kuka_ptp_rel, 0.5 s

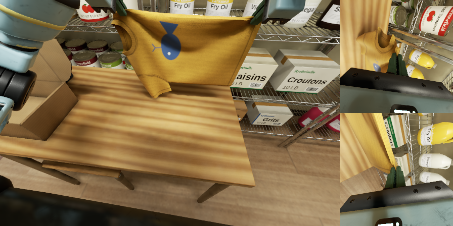R joints 148 34 -92 93 -106 78 -29, 651 -159 1149, 72 2 -69, 69 1 72, 3. L joints 116 28 -43 95 46 -106 132, 646 210 1157, 72 1 -69, 69 1 72, 3. Torso joints 356. Base. Head 8 50. Camera 208 11 1252, 64 9 -77, 14 -99 0

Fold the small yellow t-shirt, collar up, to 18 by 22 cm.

R: PTP_REL {A1 1.41, A2 3.51, A3 0.66, A4 9.44, A5 3.12, A6 4.21, A7 5.00}
R: GRIP(1.4)
L: PTP_REL {A1 3.61, A2 6.84, A3 -6.57, A4 9.75, A5 10.76, A6 -1.63, A7 10.02}
L: GRIP(0.7)
